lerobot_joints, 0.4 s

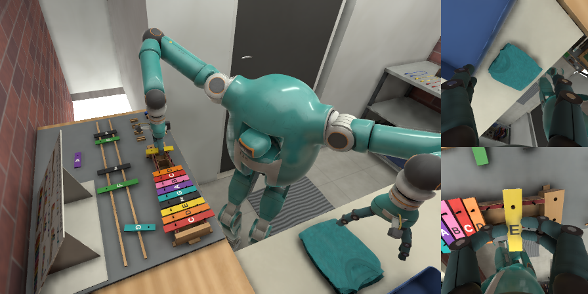R joints 60 116 -52 142 -81 68 -2, 284 -355 935, 1 -1 -100, -65 -76 0, 18, tips 0 -18 130, 12 17 131, -12 17 131. L joints 14 107 23 115 -66 101 -55, 340 405 1079, 0 0 -100, 0 -100 0, 126, tips 0 75 145, 12 -74 147, -12 -74 147. Torso joints 453. Base. Camera 862 223 1646, -67 -35 -65, -52 85 8
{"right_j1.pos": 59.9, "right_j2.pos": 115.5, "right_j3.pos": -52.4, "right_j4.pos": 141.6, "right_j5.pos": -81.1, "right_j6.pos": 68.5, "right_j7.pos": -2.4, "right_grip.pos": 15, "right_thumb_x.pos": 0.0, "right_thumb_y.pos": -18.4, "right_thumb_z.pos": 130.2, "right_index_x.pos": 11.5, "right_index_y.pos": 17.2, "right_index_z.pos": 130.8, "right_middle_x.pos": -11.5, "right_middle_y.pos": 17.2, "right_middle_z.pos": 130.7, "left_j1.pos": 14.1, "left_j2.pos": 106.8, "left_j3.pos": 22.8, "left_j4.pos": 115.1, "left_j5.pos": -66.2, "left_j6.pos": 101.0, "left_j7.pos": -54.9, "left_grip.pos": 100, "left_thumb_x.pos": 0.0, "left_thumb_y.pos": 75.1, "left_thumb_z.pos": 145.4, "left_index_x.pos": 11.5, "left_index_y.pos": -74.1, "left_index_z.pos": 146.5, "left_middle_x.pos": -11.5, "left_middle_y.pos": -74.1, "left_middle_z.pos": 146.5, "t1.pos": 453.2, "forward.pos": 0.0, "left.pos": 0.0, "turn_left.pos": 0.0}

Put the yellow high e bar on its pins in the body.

{"right_j1.pos": 59.9, "right_j2.pos": 115.7, "right_j3.pos": -52.5, "right_j4.pos": 141.6, "right_j5.pos": -81.0, "right_j6.pos": 68.2, "right_j7.pos": -2.7, "right_grip.pos": 3, "right_thumb_x.pos": 0.0, "right_thumb_y.pos": -9.5, "right_thumb_z.pos": 124.4, "right_index_x.pos": 11.5, "right_index_y.pos": 10.1, "right_index_z.pos": 127.7, "right_middle_x.pos": -11.5, "right_middle_y.pos": 10.1, "right_middle_z.pos": 127.6, "left_j1.pos": 14.1, "left_j2.pos": 107.0, "left_j3.pos": 22.8, "left_j4.pos": 115.2, "left_j5.pos": -66.1, "left_j6.pos": 100.8, "left_j7.pos": -54.7, "left_grip.pos": 100, "left_thumb_x.pos": 0.0, "left_thumb_y.pos": 75.2, "left_thumb_z.pos": 145.4, "left_index_x.pos": 11.5, "left_index_y.pos": -74.1, "left_index_z.pos": 146.5, "left_middle_x.pos": -11.5, "left_middle_y.pos": -74.1, "left_middle_z.pos": 146.5, "t1.pos": 453.3, "forward.pos": 7.3, "left.pos": 13.4, "turn_left.pos": -0.6}
